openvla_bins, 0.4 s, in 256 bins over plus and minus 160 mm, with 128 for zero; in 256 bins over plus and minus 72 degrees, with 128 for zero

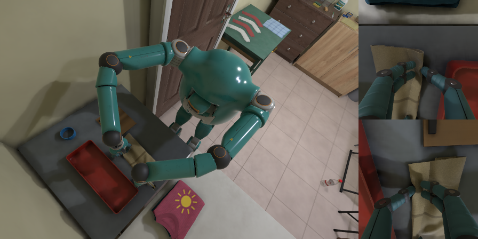R -295 167 890, -12 40 91, 67 -64 37, 10, tips 0 -15 145, 12 13 146, -12 13 146. L -172 294 847, -12 41 90, -69 62 -37, 10, tips 0 14 145, 12 -13 146, -12 -13 146. Base. Camera 924, 20 -47 -86

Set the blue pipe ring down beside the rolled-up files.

128 122 110 128 128 128 38 128 128 128 128 127 128 128 127 128 128 126 119 128 128 128 37 128 128 128 128 128 128 128 128 128 128 128 128
